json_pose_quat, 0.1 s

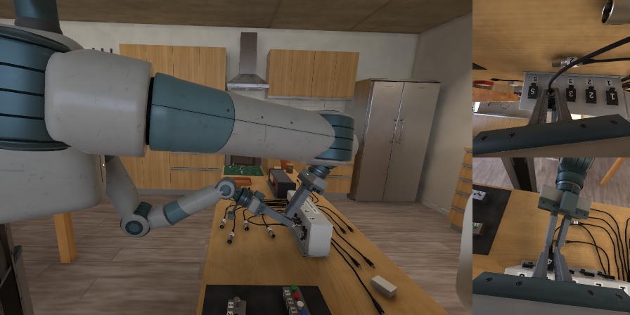R 677 -83 108, -41 26 -87, 53 85 0, 14. L 680 -82 69, 71 -54 -45, 51 83 -20, 18. Base. Camera 134 -562 453, 53 82 -21, 84 -54 3
{"right": {"position": [0.677, -0.083, 0.108], "rotation": [0.240, -0.264, -0.931, -0.070], "gripper": 0.014}, "left": {"position": [0.680, -0.082, 0.069], "rotation": [0.472, 0.181, 0.833, -0.224], "gripper": 0.018}, "base": [0.000, 0.000, 0.000]}

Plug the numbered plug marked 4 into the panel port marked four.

{"right": {"position": [0.675, -0.084, 0.109], "rotation": [0.242, -0.263, -0.931, -0.067], "gripper": 0.010}, "left": {"position": [0.687, -0.088, 0.069], "rotation": [0.473, 0.181, 0.832, -0.225], "gripper": 0.000}}
